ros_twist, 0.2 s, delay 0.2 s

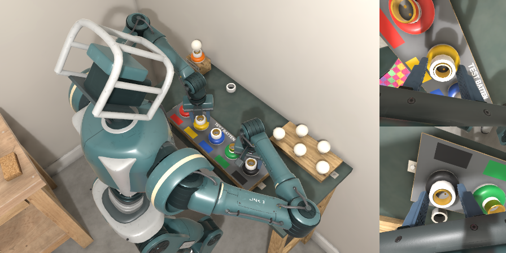R 349 -183 69, 0 -1 -100, -50 87 -1, 50. L 348 92 70, 0 0 -100, 75 -66 0, 50. Base. Camera -130 -609 1195, 30 50 -81, 76 -64 -11

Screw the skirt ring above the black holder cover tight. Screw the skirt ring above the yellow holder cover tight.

right_twist: {linear: {x: 0.000, y: 0.000, z: 0.000}, angular: {x: -0.01, y: 0.01, z: 2.24}}
right_gripper: {position: 0.050}
left_twist: {linear: {x: 0.001, y: 0.000, z: 0.001}, angular: {x: 0.00, y: 0.00, z: 2.24}}
left_gripper: {position: 0.050}
cmd_vel: {linear: {x: 0.000, y: 0.000}, angular: {z: 0.00}}
